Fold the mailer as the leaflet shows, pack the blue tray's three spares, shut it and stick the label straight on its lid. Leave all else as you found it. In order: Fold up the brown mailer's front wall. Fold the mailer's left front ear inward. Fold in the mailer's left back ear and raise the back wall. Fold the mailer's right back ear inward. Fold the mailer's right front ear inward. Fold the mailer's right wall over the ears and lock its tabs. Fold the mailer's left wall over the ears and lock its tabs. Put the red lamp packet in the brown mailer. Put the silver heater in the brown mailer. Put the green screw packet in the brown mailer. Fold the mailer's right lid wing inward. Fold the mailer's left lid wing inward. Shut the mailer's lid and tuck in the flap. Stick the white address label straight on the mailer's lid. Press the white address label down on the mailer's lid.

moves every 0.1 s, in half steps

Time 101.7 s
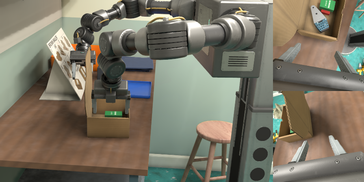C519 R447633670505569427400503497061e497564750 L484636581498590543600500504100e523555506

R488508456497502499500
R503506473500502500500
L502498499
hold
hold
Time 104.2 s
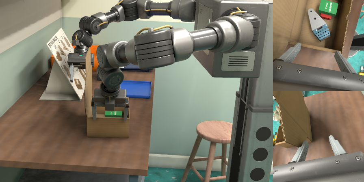C519 R447634663504566425400503497061e496566749 L482647593499590543600500503099e516563515

R556498497491500501500
R558500485489500502500
R554500469488500500500
R543498450489500497500
R527498438489500497500
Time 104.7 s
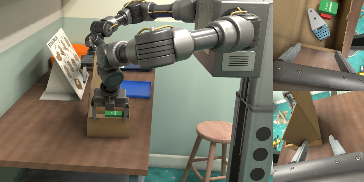C519 R461634658503560420400502497061e501572757 L482647593499590543600500503099e516564515

R505498432e481514467
R488500435496500500500e476508458
R483500447497500499500e477504460
R489500458497500499460
R495500468500500500460
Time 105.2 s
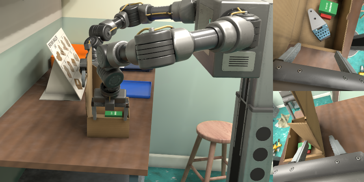C519 R460633645504557418400502497061e497574748 L482647593499590543600500503099e516564515

R500500472500500500460 L501520497
R499500482500500500460
R497500490500500500474
hold
R496502498500502500497
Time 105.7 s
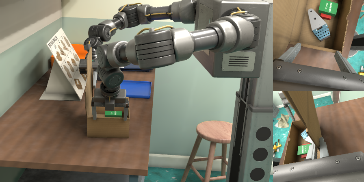C519 R461633641504557418400502496008e496574746 L482647593499590543600500503099e516564515

hold
hold
L500504493
R496502498499502498504 L499486487498498501500
L495468468504498500500e521476472
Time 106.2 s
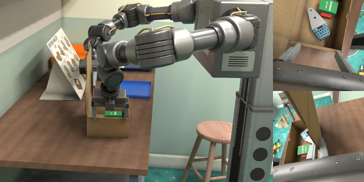C519 R460633641504557418400502496007e496574746 L482646592499591542600500503100e516563514

L494470469507500500500
R500500500500500500497 L497484483
R501500502500500500500
hold
hold
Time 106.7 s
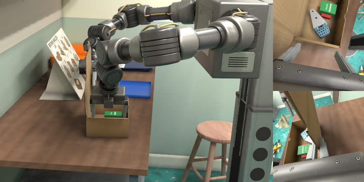C519 R460633641504557418400503496008e496575746 L482642588498589545600500503100e519560511

hold
R502500499 L494486473507500500460
L486472448516500500500
L483462431522500501500
L478464434522500501500
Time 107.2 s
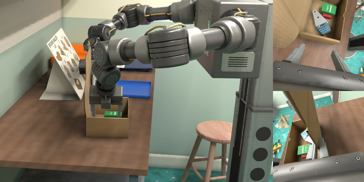C519 R460633641504557418400502497008e496575746 L480638580498585553600500503071e526560504

R499500498 L447472452523500500500
L412480472525500499500
L388488491522500499500
L385492502520500498500
L394498520520500498500
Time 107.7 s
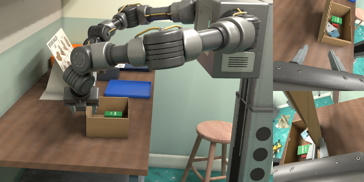C519 R460633641504557418400503496008e496575746 L458633573499573569600499503060e520562510

R501500502501502502500 L414502536518498499500
L465506543512498500500
L519510545505500501500e510516490
L558506533505500501500e539516452
L572500528510498501500e551524440
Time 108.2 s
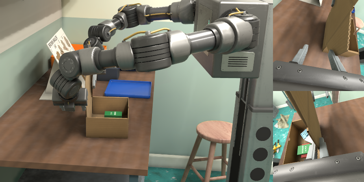C519 R460633641504557418400502497008e496575746 L453634582499565576600498503059e515566516

L567500540512500500500e546528455
L548498555512500500500
L524500569512500500500
L505500576509500499500
L490498566
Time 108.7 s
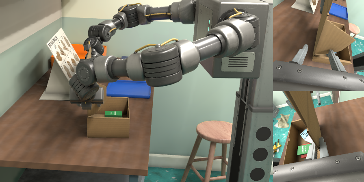C519 R460633641504557418400502497008e496575746 L463634596498558581600498503060e520573511

L486498552502500499460
L490498538502500499460
L499498531500500500460
L501498518501498502461
R501500497500500500500
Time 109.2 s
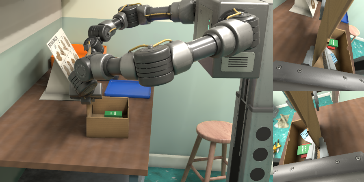C519 R460633641504557418400502497008e496575746 L462633605499557582600498503018e516575516

hold
hold
hold
R500500500500500500522
hold
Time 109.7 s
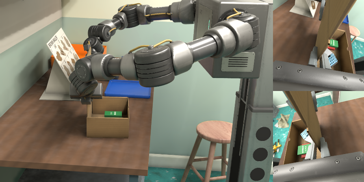C519 R460633641504557418400502496020e496575746 L461633605498557582600498503008e516575516

hold
R499500498500502500500
R505500504500502500534
R511500512
R515500526499500503500
